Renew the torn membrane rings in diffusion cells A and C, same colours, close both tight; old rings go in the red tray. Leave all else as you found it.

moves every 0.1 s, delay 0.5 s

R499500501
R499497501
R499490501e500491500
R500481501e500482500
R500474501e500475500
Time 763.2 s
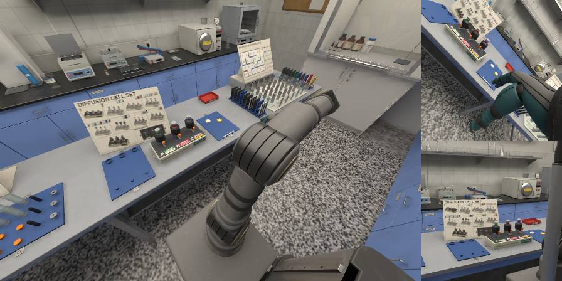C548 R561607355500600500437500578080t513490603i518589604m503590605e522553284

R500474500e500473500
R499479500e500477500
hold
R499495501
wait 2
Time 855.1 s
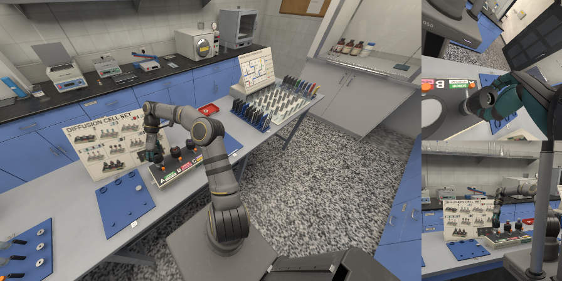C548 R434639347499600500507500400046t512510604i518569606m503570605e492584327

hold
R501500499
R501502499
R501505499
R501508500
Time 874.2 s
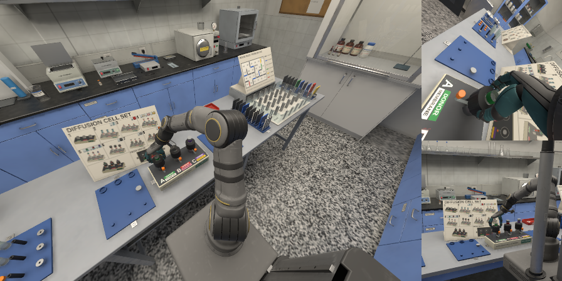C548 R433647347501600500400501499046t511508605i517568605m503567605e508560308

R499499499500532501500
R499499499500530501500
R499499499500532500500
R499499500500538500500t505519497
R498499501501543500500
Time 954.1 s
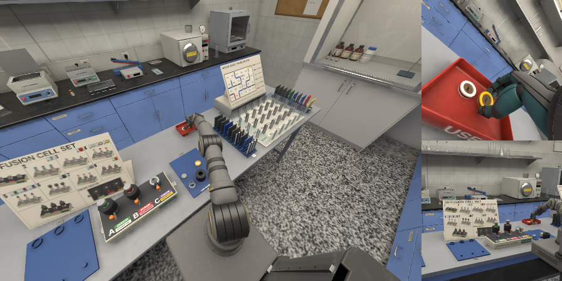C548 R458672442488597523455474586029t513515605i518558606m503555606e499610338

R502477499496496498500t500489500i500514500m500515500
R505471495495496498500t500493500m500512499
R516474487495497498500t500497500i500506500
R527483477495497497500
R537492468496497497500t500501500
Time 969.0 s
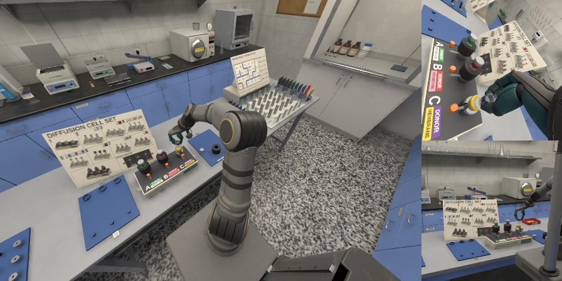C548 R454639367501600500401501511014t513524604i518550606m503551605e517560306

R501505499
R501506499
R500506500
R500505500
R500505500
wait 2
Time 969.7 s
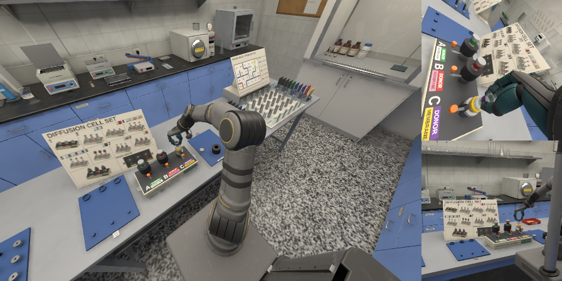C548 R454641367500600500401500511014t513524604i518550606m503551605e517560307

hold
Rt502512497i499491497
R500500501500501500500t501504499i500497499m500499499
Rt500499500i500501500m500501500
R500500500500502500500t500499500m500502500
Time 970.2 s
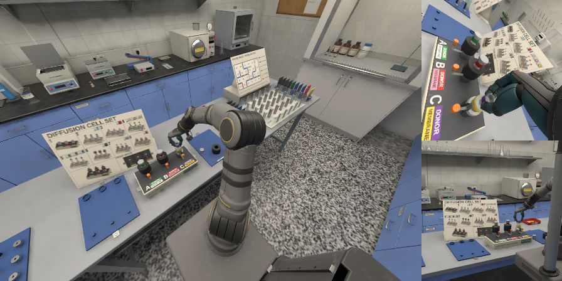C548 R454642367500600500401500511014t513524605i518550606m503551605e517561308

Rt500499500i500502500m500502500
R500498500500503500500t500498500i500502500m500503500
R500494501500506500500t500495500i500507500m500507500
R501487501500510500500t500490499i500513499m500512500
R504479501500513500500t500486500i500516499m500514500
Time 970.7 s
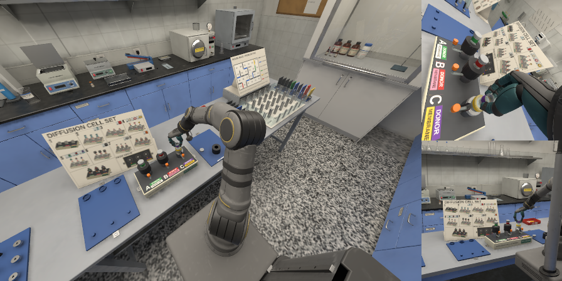C548 R454642367500600500401500512017t513522605i518552606m503552605e517561308

R511474503500514500500t500483500i499518499m500516500
R526478509500514501500t500482500i499518500m500518500
R543486514500514500500t500488500
R555496518499515500500t500494500
R561503519499515500500t500499500
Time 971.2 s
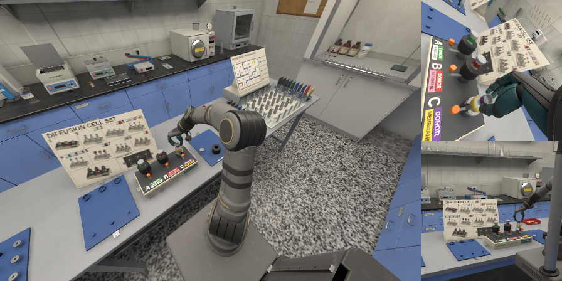C548 R454640367500600500402500519032t513516604i518561606m503561605e516558304

R562509520500515500500
R562513519500514500500
R560519519500514500500
R558525518500514500500
R553533517500515499500
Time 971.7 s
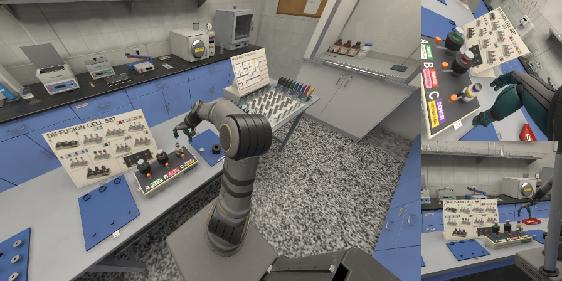C548 R468633372500600500408500539071t513497605i517581605m503580605e518555297

R547540515500515499500
R537545512500515499500e524515518
R526545508500514500500
R514538504500514500500
R506529502500514499500
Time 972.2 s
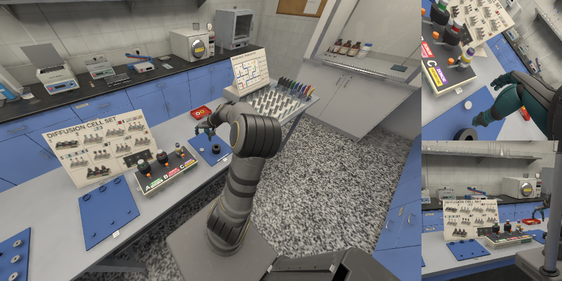C548 R493641380499600500418499557071t513497605i517581605m503581605e524557300

R501517500500510499500
R500508500
hold
hold
hold
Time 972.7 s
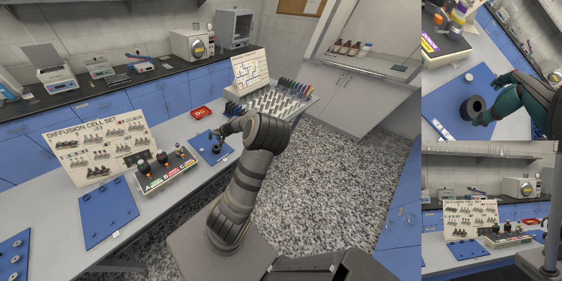C548 R506659384500600500433500574071t513497605i517581605m503581605e532563306

R500504500t500504500i500495500m500495500
R500509500
R500513500
R500513500t500503500i500496500m500495500
R500511501t500503500i500495500m500495500
R500509501t500503500m500495500
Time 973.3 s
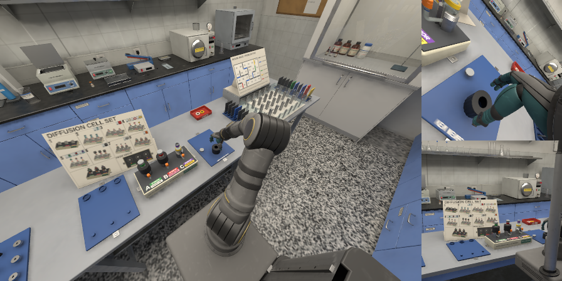C548 R506661384500600500437500577071t513497605i517581605m503581605e532563307

R500507501t500503500i500495500m500495500
Rt500503500i500495500m500495500
Rt500503500i500495500m500495500
R499501500t500503500i500495500m500495500
Rt500499500i501500500m500498500
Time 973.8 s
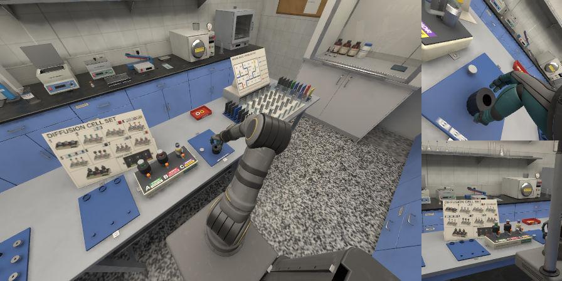C548 R506666384500600500437500577057t513503605i517573605m503573605e534566309

Rt500507500i500496500
Rt501516499i500491499m500496499
R500500500t501522497i500487498m501494498
Rt501521498
Rt501522497i499485497m501491498
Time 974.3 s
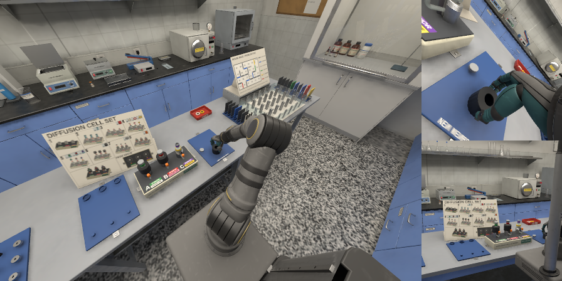C548 R506667384500600500437500577049t513505605i518567606m503567606e535566310

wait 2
R500492500500494500500
R499483500500487500500
R497467499501481500500
R493454498500479500500
R484444495500478500500
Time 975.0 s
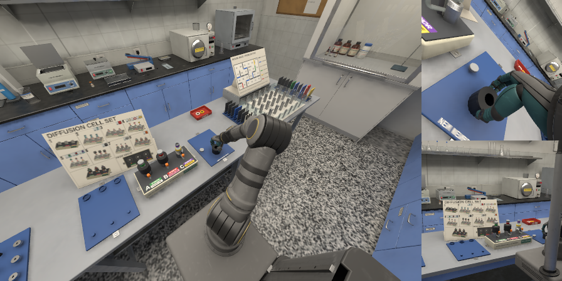C548 R506667384500600500437500577046t513507605i518566605m503566605e535566310

R475440493500478500500
R463443489500478500500
R454448486499478500500
R445457484499478500500
R440464483499478500500
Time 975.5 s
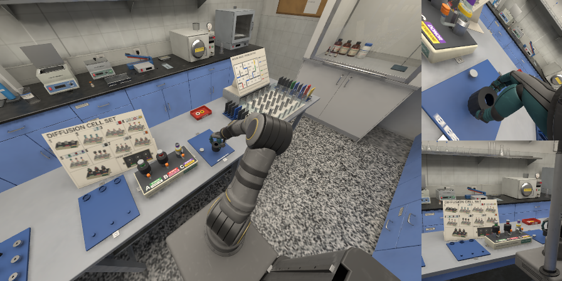C548 R505656384500600501422500563046t513507605i518566605m503566605e532563305

R436473481500478500500
R434479481500478500500
R432487480499478501500
R434495481499478501500
R446511484500479501500
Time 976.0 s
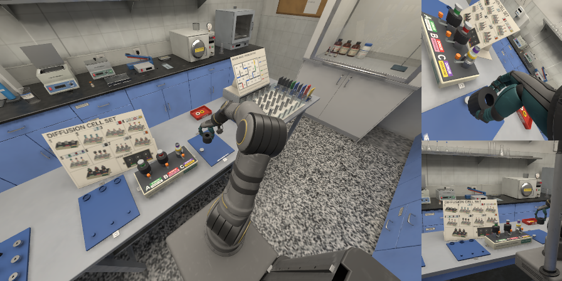C548 R485633377500600500405500533046t513507605i518566605m503566605e524558300

R462525489500479500500
R479531494500479500500
R491528498500476500500
R497518499500462501500
R500509500500447501500
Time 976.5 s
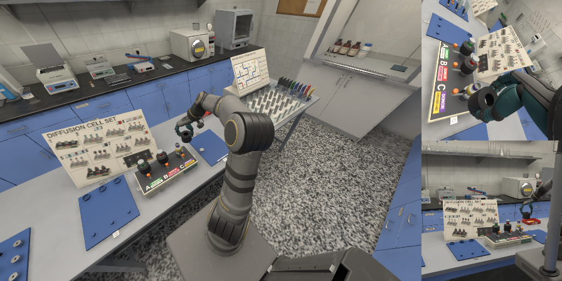C548 R461628370500600500400500505046t513507605i518566605m503566605e518559305

R501503500500436500500
R502502501500431500500
R502501500500429499500
R502501500500433499500
R501500500499452499500
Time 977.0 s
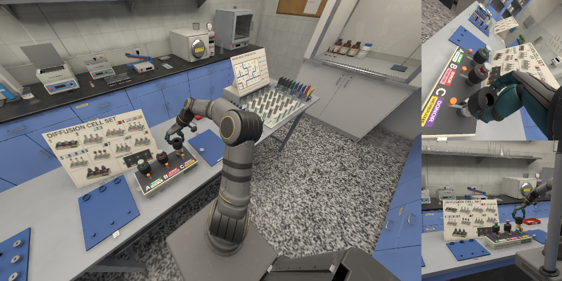C548 R454638367500600500406500465046t513507605i518566605m503566605e517569319

R500499500499474499500
hold
hold
hold
hold
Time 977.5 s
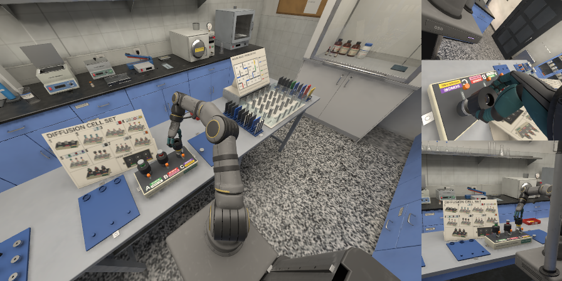C548 R454639367499600501475500403046t513507605i518566605m503566605e503586331

R501501499
R502503498501499500500
R502505498
R502508499
R501511500500500500500
R501514500
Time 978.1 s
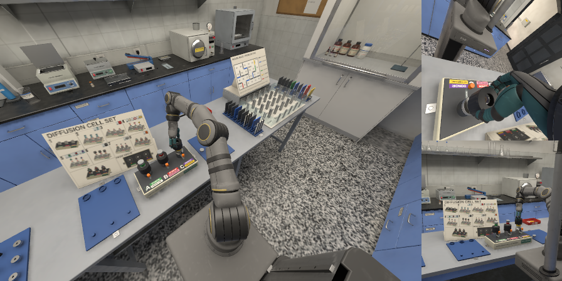C548 R454639367500600500489500401046t513507605i518566605m503566605e501588332

R501514500
R501512500
R501509500
R500506500
hold
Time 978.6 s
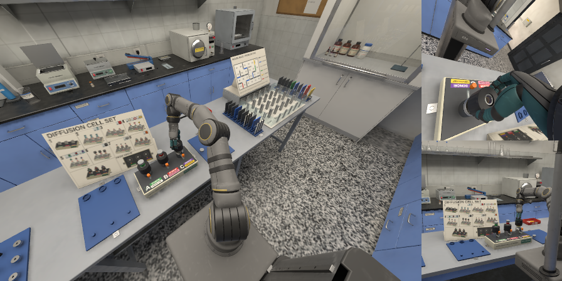C548 R455643367500600500490500401046t513507605i518566605m503566605e502588332

hold
R500500501500508500500
R500500500500517500500
R500501500500529500500t502521497i500487498m500493499
R500501500500540500500
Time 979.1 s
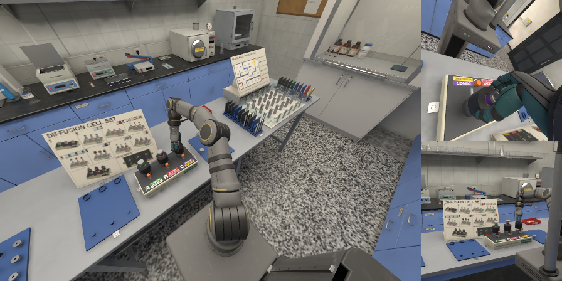C548 R455646367500600500490500401046t513507605i518566605m503566605e502589332

R499500500500552501500
R499500500500561501500
R498500500500567501500
R498500500499569501500
R498500501499570501500
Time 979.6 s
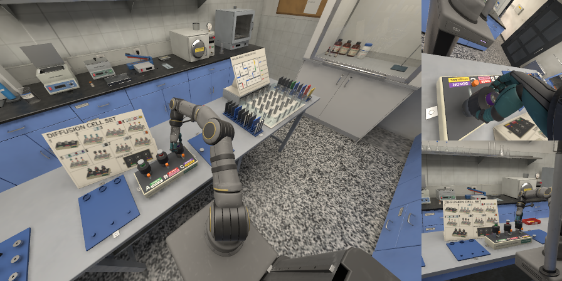C548 R455646367500600501457501410046t513507605i519566605m503566605e507585331

R498501501499570501500
R498501501500570500500
R499501501500568500500
R499501502500560500500
R500501502500551500500
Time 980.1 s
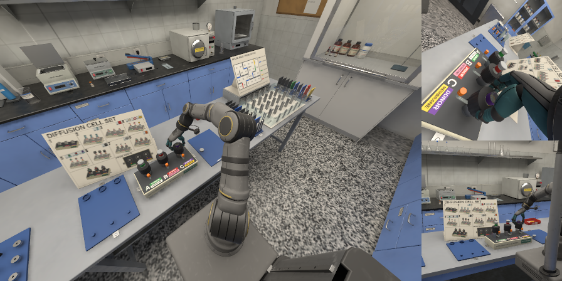C548 R453646367500600500402500482046t513506604i519565605m503565605e518568318

R500501501501544500500
R499501501501539500500
R499500501501537501500
R499500501500535501500e475498482
R499500501500534501500t504521498i498488498
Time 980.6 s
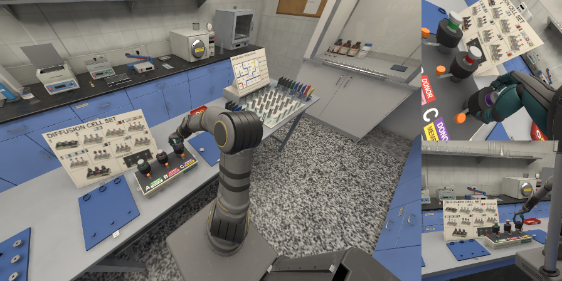C548 R453647368501600500419501558046t512506604i519565605m503565605e511556300

R499501502500537500500
R500501502501546499500
R500500503501556499500
R501500503502563499500
R501500503502567499500
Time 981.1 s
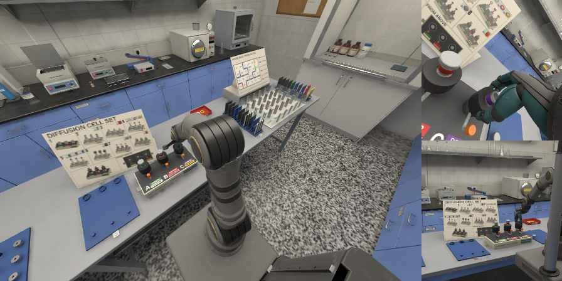C548 R454647368500600499459501591046t511507604i519565605m503566605e500554291

R501500502501569499500
R501500502501570499500
R501500501500570499500
R501500501500570500500
R501500500500569500500
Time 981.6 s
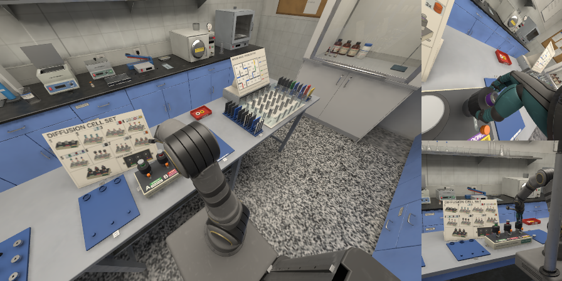C547 R454647369499600499534501594046t513506604i517565605m503565605e487558290

R501500500500567500500
R500500499500560500500t505522497i500489498
R500500499499549500500
R500500500499531500500
R500500501499516500500
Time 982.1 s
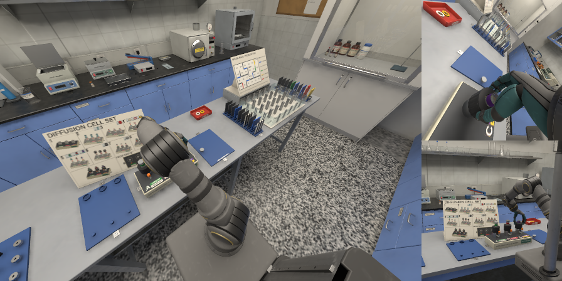C547 R455647369499600501597501522046t512506604i517565605m503565605e471572299

hold
hold
hold
Rt503519498i499487498m501492498
R500500501t502509499i499494499m501496499
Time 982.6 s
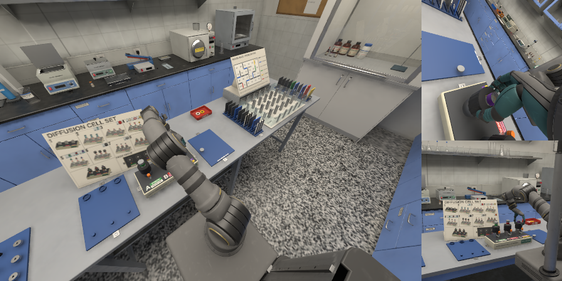C548 R455647368500600500592500460046t513507604i518566605m503566606e469583309

R499500501500499500500t500499500i500501500m500500501
R499500501500497500500m500501500
R498500501500494500500t500499500i500501500m500502500
R498500501500488500500t500498500i500501500m500502499
R498500500500480500500t500497500i500503500m500503500
R499500500500463500500t500496500i500506500m501507500
R499499500500447500500t500498500i500507500m501507500
R500499500500435500500i500504500m501504500
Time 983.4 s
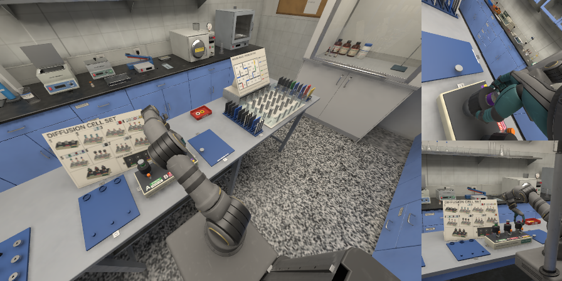C548 R455647368500600500592500462050t513506604i518569605m502569606e468583309

R500499500500429499500t500501500i500501500
R500499499500427499500i500499500m500499500
R500500499500427499500
R500500499500427500500
R499500499500427500500
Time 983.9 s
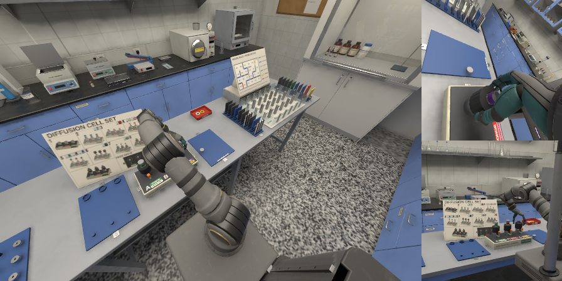C548 R455647368499600500600500505060t513503604i518576605m503576606e470574300

R500500498500432500500
R500500498500437501500
R500500499500445501500
R501499501501454501500
R501498502501462501500
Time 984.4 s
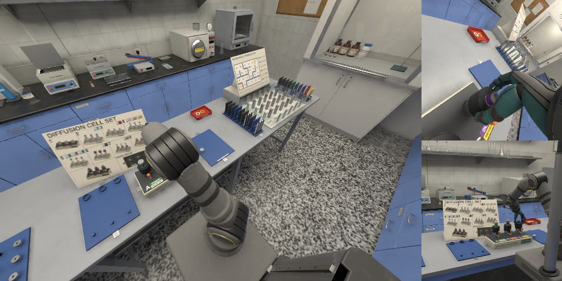C548 R455647369500600500547500588059t513503604i518575605m503576606e486559289

R502498502501467500500
R501498502501469500500
R500499502500466501500
R499499502500462501500e529506525
R499498502499458502500
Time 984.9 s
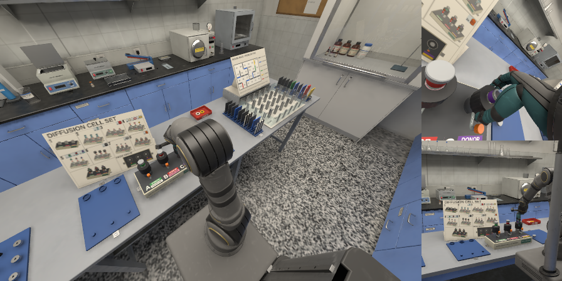C548 R454647367501600499462501593059t513503604i518575605m503576606e500554290

R498497502500451502500
R499497502499442502500
R499497502499434502500
R500498501499429501500
R501500501499428501500
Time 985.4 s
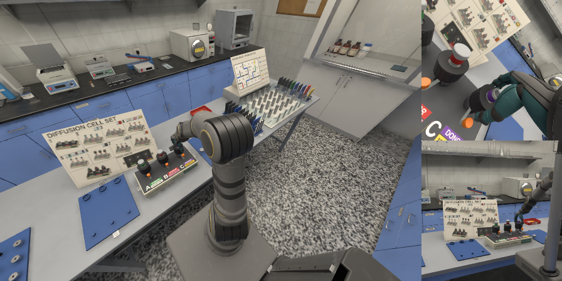C548 R455647368502600500426501568059t513503604i518575605m503576606e510556299

R502501501499427500500
R502501501499428500500
R502501500500428499500
R502501500500432499500
R502501500500439498500
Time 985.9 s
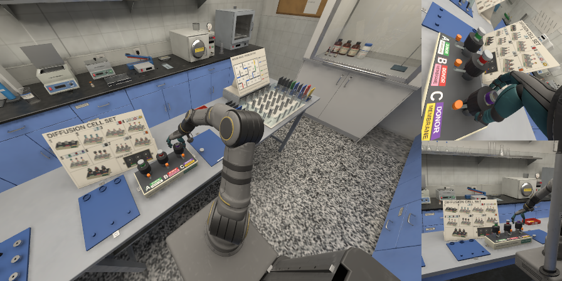C548 R454646368500600501403500477059t513503604i518575605m503576606e518568317

R501501500499454498500
R501501499499472498500
hold
hold
R500500500
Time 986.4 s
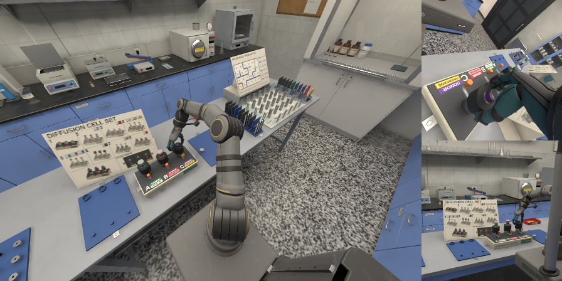C548 R454646368499600501458500409059t513504604i518575605m503576606e507586331

hold
hold
R500500500500501500500t500504500i500497500m500497500
R501500500500502500500t500506500i500495500m500495500
R501499500500503500500i500495500
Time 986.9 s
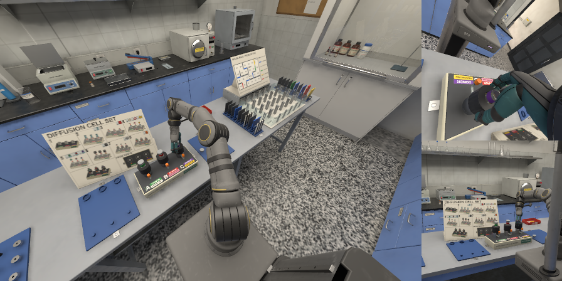C548 R454647368500600500490500401059t513504604i518575605m503576606e501590333

R501499500500506500500t500505500i500495500m500495500
R501499500500511500500t500505500i500499500m500495500
R501499500500520500500t500499500m500495500
R501499500500537500500t501505500i500497500m500499499
R501500499500554500500t501512499i500492500m500497499
R501499499500566501500t502520498i499487499m500495499
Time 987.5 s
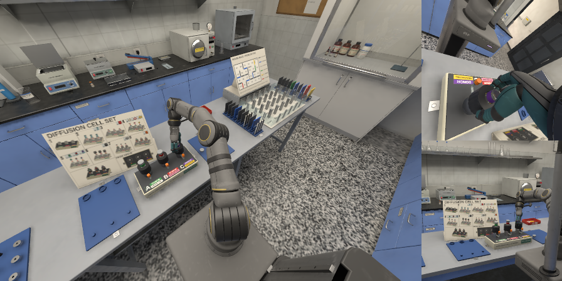C548 R455647368500600500488500401050t513508604i518571605m503571606e502589333

R500499499500572501500t502520497m500494499
R500499499500574501500t503521497i499487499m500493499
R499499499500574501500
R499500499500574501500
R499500499500573501500
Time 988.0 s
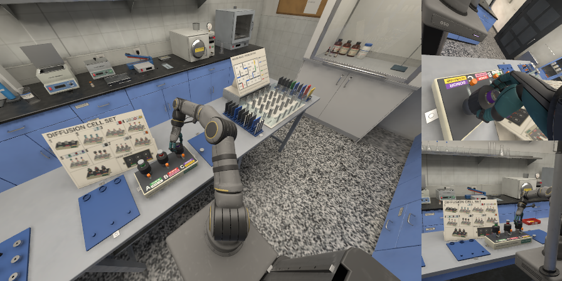C548 R455647367500600501437501422047t512509604i518570605m503569605e512580328

R499500500500569500500
R499500500500563500500
R499500500500556500500
R499500500501547501500
R498499500501539501500
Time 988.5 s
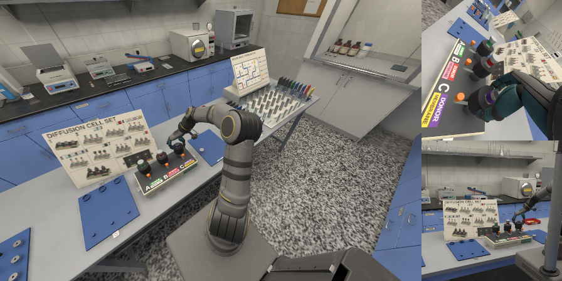C548 R454647367500600501400500505046t512509605i518568606m503568605e517562309

R498499500501534501500
R498500500500533501500e475500483
R498500500500537500500
R498499501501542500500
R498499502502546499500
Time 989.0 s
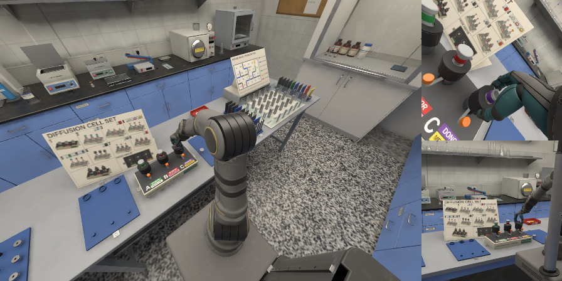C548 R454647368501600500440501580046t512510605i518569606m503568605e505555294

R498499503502553499500
R498499503502562499500
R499499503501569499500
R499499503501572499500
R499499503501573499500t505522496i500488498
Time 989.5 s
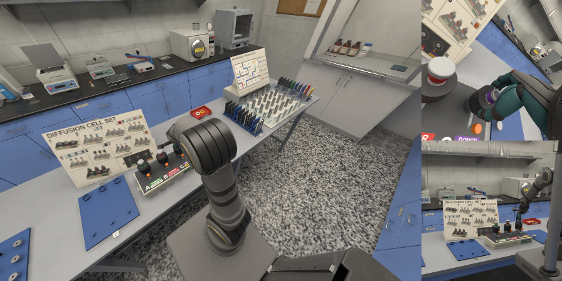C548 R454647368500600499490501599046t511510604i518569606m503569605e495555288

R499499503501573500500
R500499502500573500500
R500499502500573500500t507522497
R500499501499565500500
R500499500499555500500
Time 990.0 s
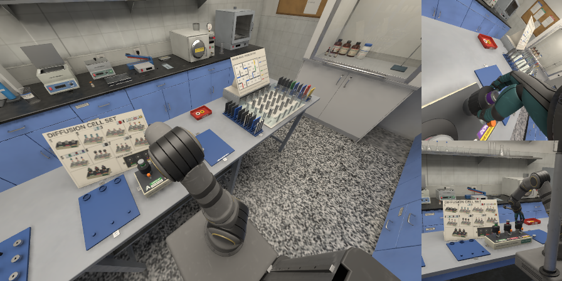C547 R455647368500600500575500567046t510509604i517568606m503568605e477564292

R500499500499537500500
hold
hold
hold
R500499501500501500500
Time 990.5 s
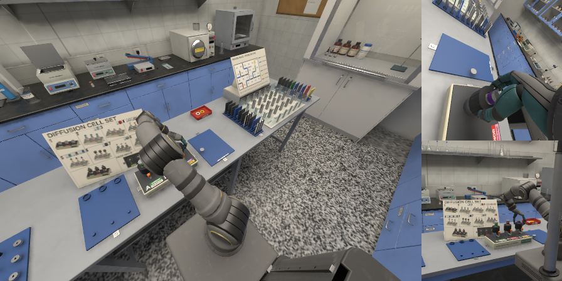C548 R455647368500600501597501476046t512510605i518570605m503569605e467581306

hold
hold
R501499501500499500500t502512498i499491499m500496499
R501499501500497500500t500502500i500498500m500499500
R501499501500490499500t500499500i500501500m500501500
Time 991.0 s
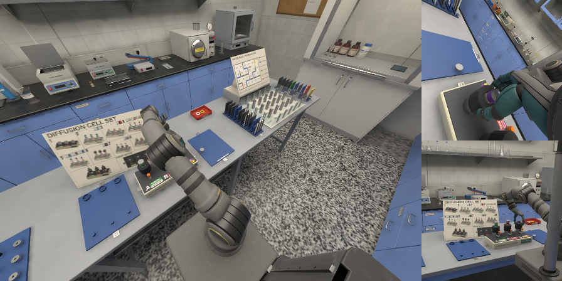C548 R455647368500600500591500460046t513511605i518570605m503569605e468584309

R500499501500481499500t500499500i500502500m500502500
R500499501500463500500t500499500i500502500m500502500e503476478
R500499501500446500500t500498500i500502500m500503500
R500499500500434500500t500493500i500505500m501505500
R500499499500429499500t500495500i500503500m501504500
R500500499500427499500i500501500m501502500
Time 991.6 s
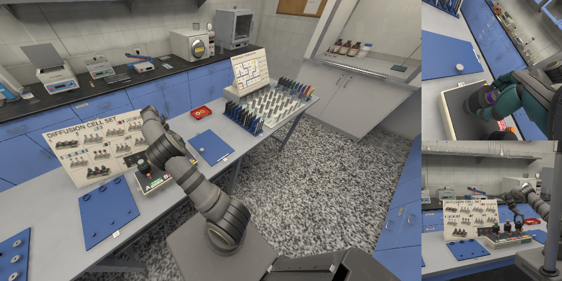C548 R455647368500600500594500465049t513509605i517571605m503570606e467583307

R500500499500426500500
R500500499500426500500
R500500499500427500500
R499500498500431500500
R500500498500436500500
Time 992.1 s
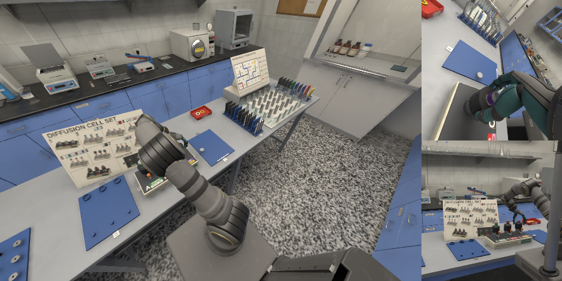C548 R455647368500600500586500551060t513503605i517576605m503576606e474567294

R500500499500444501500
R501499501501454501500
R501499502501462501500
R501498502501467500500
R501498502501469500500
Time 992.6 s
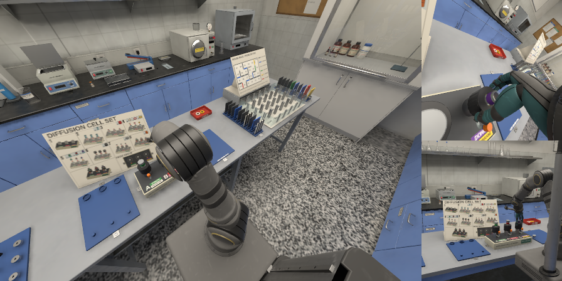C548 R454647368501600499502501600060t513503605i517575605m504575606e492556288

R500498502500467501500
R500499502500463501500
R499498502499460502500e529509526
R498497502500455502500
R498498501499445502500
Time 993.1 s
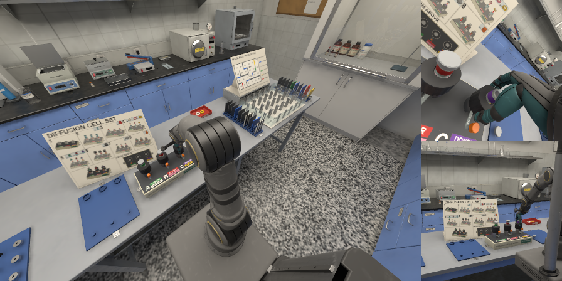C548 R455647368501600500447501585060t513503605i517575605m504575606e503554293

R499498501500436502500
R500499501499430501500
R501500501499427501500
R502501501499427500500t500501500
R502501501499427500500
